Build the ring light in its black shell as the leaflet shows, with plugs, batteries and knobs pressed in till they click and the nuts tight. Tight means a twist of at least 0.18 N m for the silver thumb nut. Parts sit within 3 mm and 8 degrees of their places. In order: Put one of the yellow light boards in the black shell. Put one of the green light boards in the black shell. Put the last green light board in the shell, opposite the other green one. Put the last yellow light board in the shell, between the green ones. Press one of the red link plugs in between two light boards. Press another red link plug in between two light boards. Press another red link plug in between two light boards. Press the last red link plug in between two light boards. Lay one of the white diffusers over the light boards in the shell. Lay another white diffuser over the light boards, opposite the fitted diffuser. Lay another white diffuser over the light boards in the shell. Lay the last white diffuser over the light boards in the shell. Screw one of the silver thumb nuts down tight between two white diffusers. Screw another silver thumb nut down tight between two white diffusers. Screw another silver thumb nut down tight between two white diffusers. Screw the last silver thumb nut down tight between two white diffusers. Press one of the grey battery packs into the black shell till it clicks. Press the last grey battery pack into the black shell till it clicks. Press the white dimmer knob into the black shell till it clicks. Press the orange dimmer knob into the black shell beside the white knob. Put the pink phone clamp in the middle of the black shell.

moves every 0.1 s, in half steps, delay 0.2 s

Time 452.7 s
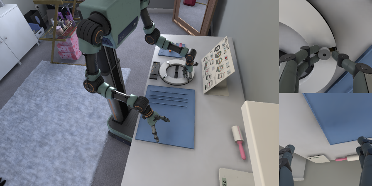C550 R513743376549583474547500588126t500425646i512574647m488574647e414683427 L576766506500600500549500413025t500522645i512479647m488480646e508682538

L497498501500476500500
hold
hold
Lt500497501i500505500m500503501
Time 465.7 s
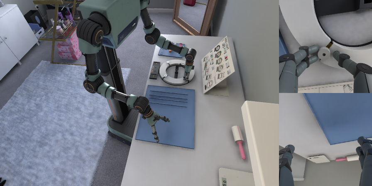C550 R513743376549583474547500588126t500425646i512574647m488574647e414683427 L576765507500600500540500592030t500524645i512477647m488477647e508682539

L495446518500496500500
L488448555500488500500
L484462589500480500500
L481482610500476500500
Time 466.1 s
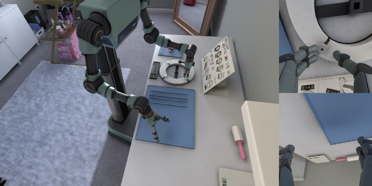C550 R513743376549583474547500588126t500425646i512574647m488574647e414683427 L575755512500600500536500593030t500524645i512477647m488477647e504683546

L479494623500474500500
L479498623500476500500
L478498620500476500500
L479498618500474500500
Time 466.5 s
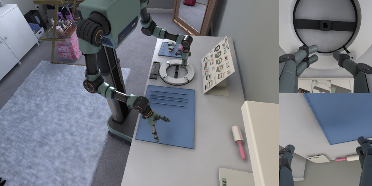C550 R513743376549583474547500588126t500425646i512574647m488574647e414683427 L572753534500600500520499598030t500524645i512477647m488477647e502680564

L479498618498472499500
L478498620500470500500
L478498620500468500500
L479498618500464500500
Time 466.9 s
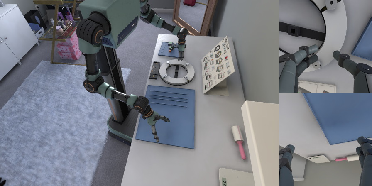C550 R513743376549583474547500588126t500425646i512574647m488574647e414683427 L567753563500600500497500600030t500524645i512477647m488477647e500663593

L479498618500460500500
L478498620500452500500
L478498620500444500500
L478498620500436500500
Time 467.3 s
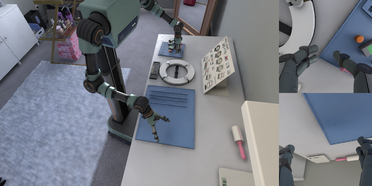C550 R513743376549583474547500588126t500425646i512574647m488574647e414683427 L564753586500600500472500596030t500524645i512477647m488477647e502650604

L479500616500434500500
L482506597501438498500
L487512570501450498500
L491522538500472500500
